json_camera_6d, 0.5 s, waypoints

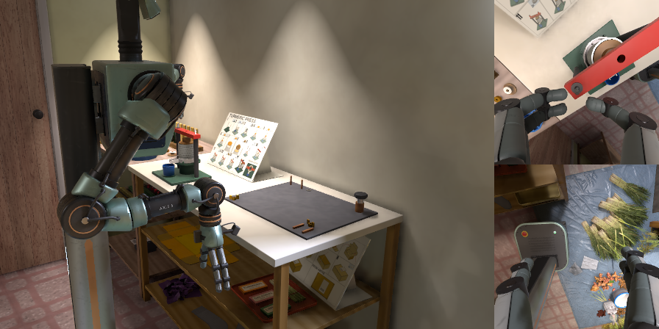R -95 301 1159, 2 98 21, 44 18 -88, 126, tips 0 -75 146, 12 74 147, -12 74 147. L -341 -220 2073, -1 96 27, -8 26 -96, 24, tips 0 21 130, 12 -20 130, -12 -20 131. Base. Camera 1426, 1 -96 -27
{"right": {"position": [-0.095, 0.301, 1.159], "rotation": [0.899, -0.113, 0.422, 0.437, 0.184, -0.881], "gripper": 0.126, "thumb": [0.000, -0.075, 0.146], "index": [0.012, 0.074, 0.147], "middle": [-0.012, 0.074, 0.147]}, "left": {"position": [-0.341, -0.220, 2.073], "rotation": [0.997, 0.026, -0.076, -0.080, 0.265, -0.961], "gripper": 0.024, "thumb": [0.000, 0.021, 0.130], "index": [0.012, -0.020, 0.130], "middle": [-0.012, -0.020, 0.131]}, "base": [0.000, 0.000, 0.000]}

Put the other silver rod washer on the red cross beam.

{"right": {"position": [-0.096, 0.301, 1.159], "rotation": [0.899, -0.114, 0.422, 0.436, 0.184, -0.881], "gripper": 0.126, "thumb": [0.000, -0.075, 0.146], "index": [0.012, 0.074, 0.147], "middle": [-0.012, 0.074, 0.147]}, "left": {"position": [-0.357, -0.230, 2.055], "rotation": [0.997, 0.027, -0.076, -0.080, 0.264, -0.961], "gripper": 0.032, "thumb": [0.000, 0.025, 0.130], "index": [0.012, -0.024, 0.131], "middle": [-0.012, -0.024, 0.131]}, "base": [0.000, 0.000, 0.000]}
